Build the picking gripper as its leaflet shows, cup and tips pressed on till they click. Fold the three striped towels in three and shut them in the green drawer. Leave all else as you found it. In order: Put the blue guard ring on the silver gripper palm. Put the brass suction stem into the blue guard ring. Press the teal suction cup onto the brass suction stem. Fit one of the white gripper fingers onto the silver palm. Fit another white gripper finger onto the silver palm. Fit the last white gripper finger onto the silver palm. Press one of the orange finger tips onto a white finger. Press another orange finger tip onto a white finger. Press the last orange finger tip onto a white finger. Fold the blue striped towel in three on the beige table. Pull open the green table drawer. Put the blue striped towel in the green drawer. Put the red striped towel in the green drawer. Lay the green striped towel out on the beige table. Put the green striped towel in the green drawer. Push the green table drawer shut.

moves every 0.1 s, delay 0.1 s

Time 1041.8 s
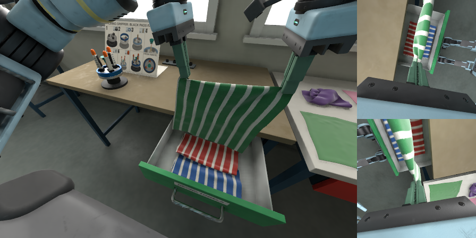C544 R555535309520598493533500594002e595499256 L504535327525597491467500406002e424518318 E520545

R500522501e505507501 L500522501
R500522501e505508502 L500522500
R501522501e505509502 L500522500
R501522501 L500522500
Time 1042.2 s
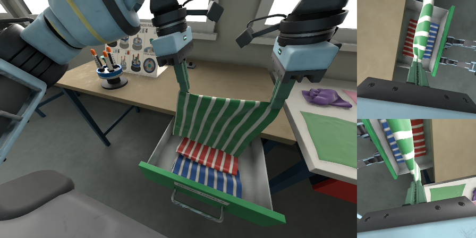C544 R555545309520598493533500594002e597503257 L504545327524597491467500406002e422523319 E520545

R500522500 L500522500e494509501
R499522499 L500521498e494506501
R498521497 L498520495
R498520494 L497520493
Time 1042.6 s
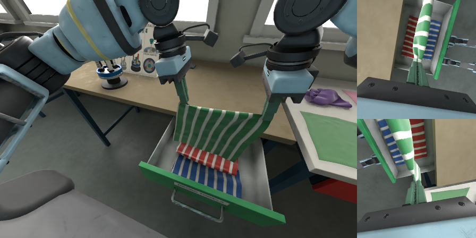C544 R555555309520598493533500594002e599507258 L504555327525597491467500406002e419527320 E520545

R497519491 L496519491
R496518488 L496518488
R495516486 L495516487
R495516486e506503497 L494516486
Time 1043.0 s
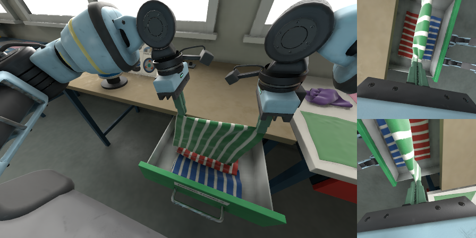C544 R554564305520598493533500594002e602511258 L503563323525597491467500406002e416531320 E520545

R494516485e504502498 L494516485
R494515485e505504498 L495516485
R494515485e504505499 L495516485
R495515485e504505499 L495515485
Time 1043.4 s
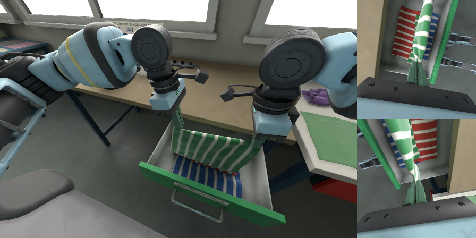C544 R552571299520598493533500594002e604513257 L500571316524597492467500406002e412535319 E520545

R495515485e504505499 L494515486
R494516485e503505500 L494515485
R494515485e502506501 L495516485
R494515485e503505500 L495516485
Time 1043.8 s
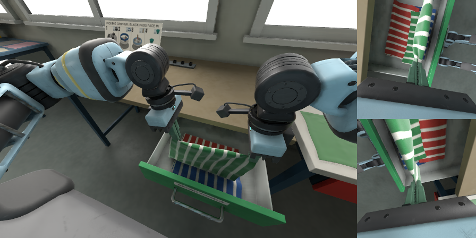C544 R550578292520598493533500594002e605515257 L498577310524597491467500406002e409538318 E520545

R494515485e502506501 L494515485
R494515485e502505501 L494515486500501500500
R495514487e499504502 L496514488
R496511490 L497511490
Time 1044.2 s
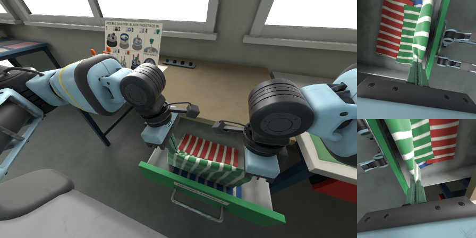C544 R547585285520598493533500594002e606518258 L496585303524597491467500406002e407541318 E520545

R497507492 L497508492
R498505494 L498505495
hold
hold
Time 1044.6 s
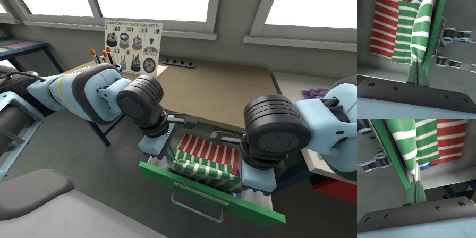C544 R546588281520598493533500594002e606519258 L494588300524597491466500406002e406543317 E520545

L500500500
hold
hold
hold
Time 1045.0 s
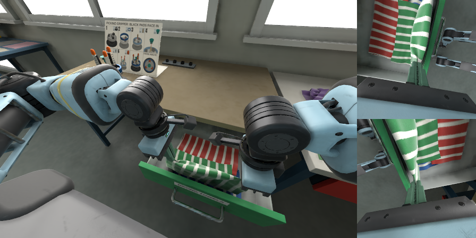C544 R546588281520598493533500594002e606519258 L494588299524597491466500406002e406543317 E520545

hold
R500502499 L499502499
R500504498 L499504498
R500506500 L500505500
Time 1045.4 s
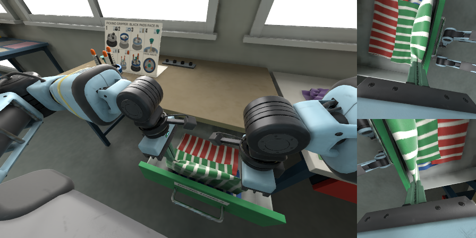C544 R546588281520598493533500594002e606519258 L494589299524597491466500406002e406543317 E520545

R501507504 L502506504
R503507509499501501500 L504508509499500500500
R505507513498501501500 L505508512498500500500
R505509513 L505509513498501501500
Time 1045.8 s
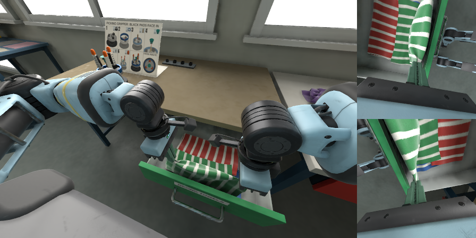C544 R546591283519598492534501594002e606521259 L495591301524597491466499406002e406545317 E520545

R505510513499500500500 L504510513
R505510513499500500500 L504510513499500500500
R505511512499501501500 L505510513499500500500
R505511512499501501500 L505511513499500501500
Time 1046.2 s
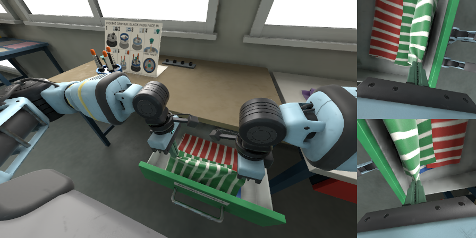C544 R548595289519598490534504594002e605525260 L497596307523596488466497406002e407548318 E520545

R505512512498500501500 L505512512498501501500
R504512512498500500500e496505504 L504512511e505503501
R504512512498501500500 L504512511498500500500e505502501
R504512511 L504512511498500501500
